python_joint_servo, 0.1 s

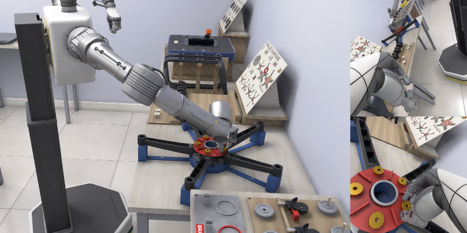R joints 30 88 -65 85 -44 27 117, 546 -506 873, 0 0 -100, 84 55 0, 20, tips 15 32 134, 27 67 135, 7 69 135, -11 47 60. L joints 80 119 -90 103 145 -77 -90, 366 579 1092, 0 0 -100, -17 99 0, 4, tips 17 -36 122, 19 -66 124, 7 -47 80, -11 -43 71. Torso joints 761. Base. Camera -117 -1516 1620, 36 81 -46, 92 -38 4
right.servo_j([0.526, 1.532, -1.130, 1.478, -0.770, 0.479, 2.037])
right.gripper.move(0.020)
right.move_thumb(0.015, 0.032, 0.134)
right.move_index(0.027, 0.067, 0.135)
right.move_middle(0.007, 0.069, 0.135)
right.move_ring(-0.011, 0.047, 0.060)
left.servo_j([1.389, 2.079, -1.571, 1.801, 2.531, -1.343, -1.572])
left.gripper.move(0.004)
left.move_thumb(0.017, -0.036, 0.122)
left.move_index(0.019, -0.066, 0.124)
left.move_middle(0.007, -0.047, 0.080)
left.move_ring(-0.011, -0.043, 0.071)
torso.move(0.761)
base.move(0.000, 0.000, 0.000)

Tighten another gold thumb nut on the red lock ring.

right.servo_j([0.539, 1.548, -1.105, 1.474, -0.754, 0.561, 1.974])
right.gripper.move(0.023)
right.move_thumb(0.015, 0.030, 0.134)
right.move_index(0.027, 0.069, 0.135)
right.move_middle(0.007, 0.072, 0.135)
left.servo_j([1.389, 2.080, -1.571, 1.801, 2.531, -1.343, -1.573])
left.move_index(0.018, -0.065, 0.124)
